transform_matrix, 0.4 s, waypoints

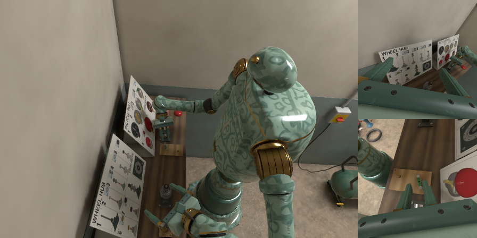R 387 -162 78, -20 62 -76, 95 32 1, 25. L 385 333 433, 68 -58 -44, -65 -76 0, 110. Base. Camera 383 608 1177, -5 -64 -76, -100 -1 8
right matrix: -0.252 0.946 -0.205 0.387 0.716 0.324 0.618 -0.162 0.651 0.009 -0.759 0.078; gripper: 0.025
left matrix: 0.342 -0.647 0.681 0.385 -0.285 -0.762 -0.581 0.333 0.896 0.005 -0.445 0.433; gripper: 0.110
base: 0.000 0.000 0.000

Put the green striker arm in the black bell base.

right matrix: -0.264 0.941 -0.213 0.387 0.714 0.339 0.613 -0.153 0.649 0.010 -0.761 0.074
left matrix: 0.341 -0.648 0.681 0.385 -0.284 -0.762 -0.582 0.333 0.896 0.005 -0.444 0.433
